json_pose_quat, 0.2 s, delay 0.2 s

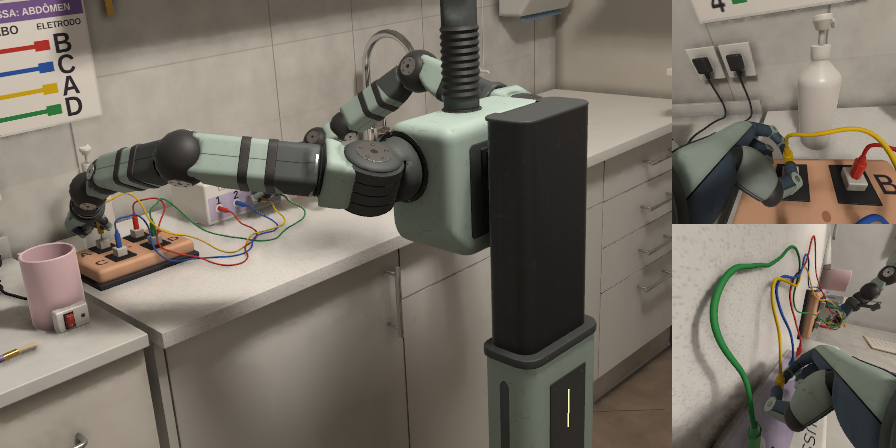R 682 6 38, 73 8 -68, -12 99 -1, 3, tips 16 27 91, 16 47 91, 6 38 52, -9 37 46. L 685 407 80, 27 -60 -76, -89 -46 4, 1, tips 16 -29 90, 20 -47 91, 5 -38 53, -8 -36 47. Base. Camera -867 1090 614, 72 -61 -33, -67 -74 -8
{"right": {"position": [0.682, 0.006, 0.038], "rotation": [0.399, -0.056, 0.915, 0.019], "gripper": 0.003, "thumb": [0.016, 0.027, 0.091], "index": [0.016, 0.047, 0.091], "middle": [0.006, 0.038, 0.052], "ring": [-0.009, 0.037, 0.046]}, "left": {"position": [0.685, 0.407, 0.080], "rotation": [0.198, 0.803, -0.482, 0.289], "gripper": 0.001, "thumb": [0.016, -0.029, 0.090], "index": [0.020, -0.047, 0.091], "middle": [0.005, -0.038, 0.053], "ring": [-0.008, -0.036, 0.047]}, "base": [0.000, 0.000, 0.000]}

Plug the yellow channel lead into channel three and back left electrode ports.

{"right": {"position": [0.689, 0.007, 0.038], "rotation": [0.399, -0.058, 0.915, 0.020], "gripper": 0.000, "thumb": [0.016, 0.039, 0.085], "index": [0.018, 0.036, 0.084], "middle": [0.006, 0.038, 0.053], "ring": [-0.009, 0.036, 0.047]}, "left": {"position": [0.684, 0.408, 0.073], "rotation": [0.196, 0.804, -0.482, 0.287], "gripper": 0.000, "thumb": [0.019, -0.038, 0.086], "index": [0.017, -0.038, 0.085]}}
